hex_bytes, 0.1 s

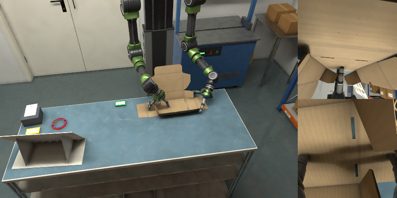R 41 1239 1208, 0 100 0, -99 0 -13, 126, tips 0 -75 146, 12 76 146, -12 76 146. L 305 1241 1246, -69 71 -14, 20 0 -98, 126, tips 0 103 127, 12 -102 129, -12 -103 128. Base. Camera 2055, -2 69 72, 100 3 0

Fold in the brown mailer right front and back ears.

8008008008008008000FE80080F8018008008008007EB801800800800800800800000800800800800800800800800800800800800
